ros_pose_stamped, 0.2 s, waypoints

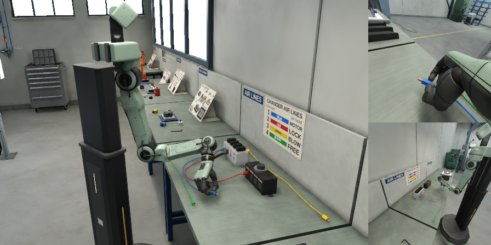R 187 -453 50, -1 -42 -91, -100 -3 2, 2, tips 23 39 128, 24 68 131, 8 53 83, -14 49 74. Base. Camera -817 -1240 848, 68 66 -32, 69 -73 -3
pose: {position: {x: 0.1867, y: -0.4530, z: 0.0495}, orientation: {x: 0.701, y: -0.680, z: 0.148, w: 0.158}}
gripper: {position: 0.0019}
thumb: {thumb_x: 0.0226, thumb_y: 0.0394, thumb_z: 0.1282}
index: {index_x: 0.0245, index_y: 0.0683, index_z: 0.1307}
middle: {middle_x: 0.0084, middle_y: 0.0526, middle_z: 0.0832}
ring: {ring_x: -0.0136, ring_y: 0.0495, ring_z: 0.0742}
base: {forward: 0.0000, left: 0.0000, turn_left: 0.000}

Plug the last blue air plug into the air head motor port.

pose: {position: {x: 0.2075, y: -0.4536, z: 0.0762}, orientation: {x: 0.754, y: -0.624, z: 0.153, w: 0.137}}
gripper: {position: 0.0000}
thumb: {thumb_x: 0.0236, thumb_y: 0.0459, thumb_z: 0.1256}
index: {index_x: 0.0255, index_y: 0.0618, index_z: 0.1277}
middle: {middle_x: 0.0075, middle_y: 0.0523, middle_z: 0.0822}
ring: {ring_x: -0.0135, ring_y: 0.0499, ring_z: 0.0725}
